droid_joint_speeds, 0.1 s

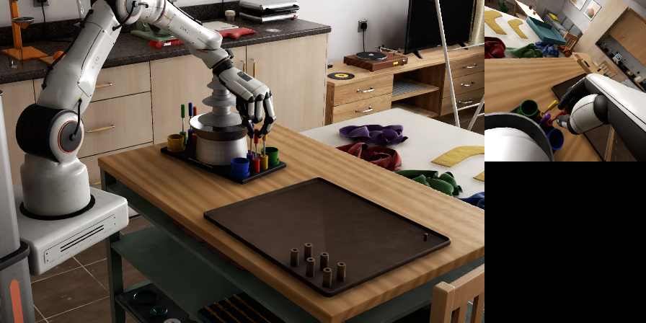R joints -2 38 81 -68 77 86, 725 -122 1019, 1 -7 -100, 11 -99 7, 14, tips 22 52 177, 34 86 178, 9 88 178, -14 58 88, -30 56 80. Torso joints 595. Base. Camera -938 -1165 1703, 78 51 -37, 55 -84 0

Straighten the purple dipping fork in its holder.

[0.00, 0.00, 0.00, 0.00, 0.00, 0.00, 0.89, 0.000, 0.000, 0.000, 0.000, 0.000, 0.000, 0.000, 0.000, 0.000, 0.000, 0.000, 0.000, 0.000, 0.000, 0.000, 0.000, 0.000, 0.000, 0.00]
